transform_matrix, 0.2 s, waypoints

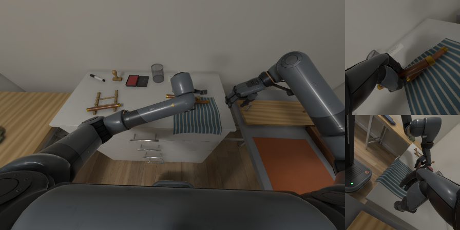R 493 -295 967, 0 0 -100, -1 100 0, 43, tips 17 17 124, 26 77 125, 6 76 124, -13 40 67. L 550 -33 929, 0 0 -100, -100 -4 0, 0, tips 16 -40 122, 24 -53 124, 6 -51 123, -14 -42 56. Base. Head 2 55. Camera 123 2 1394, 57 2 -82, 3 -100 0
right matrix: -1.000 -0.008 -0.002 0.493 -0.008 1.000 0.003 -0.295 0.002 0.003 -1.000 0.967; gripper: 0.043; thumb: 0.017 0.017 0.124; index: 0.026 0.077 0.125; middle: 0.006 0.076 0.124; ring: -0.013 0.040 0.067
left matrix: 0.040 -0.999 -0.003 0.550 -0.999 -0.040 0.003 -0.033 -0.004 0.003 -1.000 0.929; gripper: 0.000; thumb: 0.016 -0.040 0.122; index: 0.024 -0.053 0.124; middle: 0.006 -0.051 0.123; ring: -0.014 -0.042 0.056
base: 0.000 0.000 0.000
head: 0.032 0.959

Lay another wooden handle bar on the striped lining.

right matrix: -1.000 -0.008 -0.001 0.493 -0.008 1.000 0.004 -0.295 0.001 0.004 -1.000 0.968; middle: 0.006 0.077 0.125; ring: -0.013 0.039 0.067
left matrix: 0.023 -1.000 0.006 0.541 -1.000 -0.023 0.004 -0.081 -0.004 -0.006 -1.000 0.921; thumb: 0.017 -0.044 0.121; index: 0.024 -0.049 0.122; middle: 0.006 -0.050 0.122; ring: -0.013 -0.042 0.057
